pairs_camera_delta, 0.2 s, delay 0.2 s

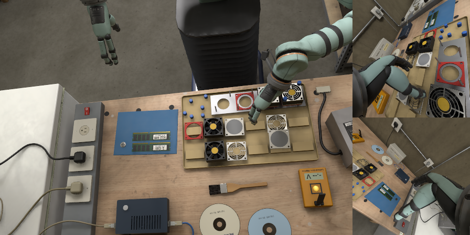R -155 -185 838, 20 38 90, -3 92 -38, 81, tips 13 -10 103, 18 89 104, 3 90 105. L 257 -24 1000, 17 37 92, 64 -75 18, 68, tips 13 1 105, 18 -79 105, 3 -80 105. Camera 1900, -20 -38 -90

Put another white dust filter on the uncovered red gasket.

L: position x=+15 y=+21 z=-13 rotation rx=+3.4 ry=+6.4 rz=+15.5 grip=-1 thumb thumb_x=+0 thumb_y=+0 thumb_z=+0 index index_x=+0 index_y=+0 index_z=+0 middle middle_x=+0 middle_y=+0 middle_z=+0
